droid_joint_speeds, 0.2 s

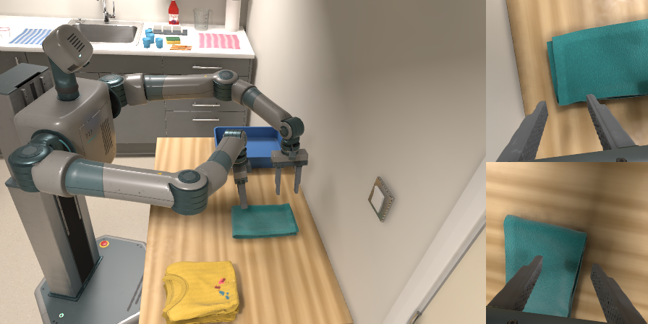R joints 91 4 -96 88 -101 86 -112, 625 83 862, 20 -5 -98, -27 96 -10, 75. L joints 96 21 -102 63 101 -74 -33, 787 135 895, 11 -13 -99, -96 -28 -7, 60. Torso joints 633. Base. Camera 704 -914 1798, -7 79 -61, 98 16 8

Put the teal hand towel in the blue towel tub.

[0.01, 0.00, 0.00, 0.03, -0.03, 0.00, 0.03, 0.42, 0.08, -0.02, -0.18, -0.02, 0.15, 0.09, 0.58, 0.51, -0.012, 0.000, 0.000, 0.00]
